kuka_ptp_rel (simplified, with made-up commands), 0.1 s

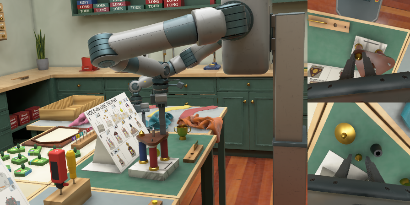R joints 58 34 -83 63 -97 68 -94, 650 -282 24, -9 17 -98, -87 -50 0, 45. L joints 82 23 -116 128 65 -73 -50, 389 73 166, 0 0 -100, -33 95 0, 24. Torso joints 874. Base. Camera -126 1547 642, 34 -91 -22, -94 -34 -6

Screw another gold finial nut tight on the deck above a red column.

L: GRIP(0.0)
